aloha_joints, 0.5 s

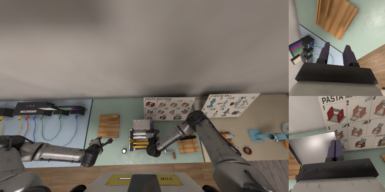R joints 43 14 -133 105 -30 -109 -54, 275 -56 1107, 92 3 -39, 3 -100 1, 1. L joints 40 63 -127 130 -12 -76 -144, 158 324 1104, 36 17 -92, -89 -25 -39, 40. Torso joints 753. Base. Head 0 69. Camera 216 0 1876, 36 0 -93, 0 -100 0
[0.705, 1.099, -2.217, 2.262, -0.201, -1.321, -2.511, 0.42, 0.749, 0.243, -2.325, 1.838, -0.520, -1.907, -0.946, 0.01, 0.753, 0.000, 0.000, 0.000, 0.002, 1.200]

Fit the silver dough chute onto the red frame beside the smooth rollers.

[0.705, 1.099, -2.217, 2.260, -0.201, -1.320, -2.511, 0.42, 0.691, 0.265, -2.274, 1.766, -0.577, -1.832, -0.943, 0.00, 0.753, 0.000, 0.000, 0.000, 0.005, 1.200]
